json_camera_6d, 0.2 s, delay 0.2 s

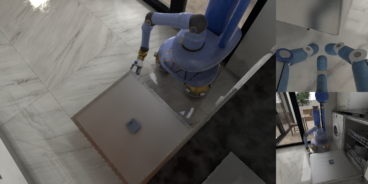R -39 -131 1726, -38 92 9, -65 -34 68, 13, tips 0 -15 147, 12 7 146, -13 7 146. Camera 1574, -5 -42 -91
{"arm": {"position": [-0.039, -0.131, 1.726], "rotation": [-0.657, -0.194, -0.729, -0.653, -0.337, 0.678], "gripper": 0.013, "thumb": [0.000, -0.015, 0.147], "index": [0.012, 0.007, 0.146], "middle": [-0.013, 0.007, 0.146]}}

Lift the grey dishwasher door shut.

{"arm": {"position": [-0.053, -0.105, 1.716], "rotation": [-0.654, -0.201, -0.730, -0.651, -0.343, 0.677], "gripper": 0.014, "thumb": [0.000, -0.015, 0.146], "index": [0.012, 0.007, 0.146], "middle": [-0.013, 0.007, 0.146]}}
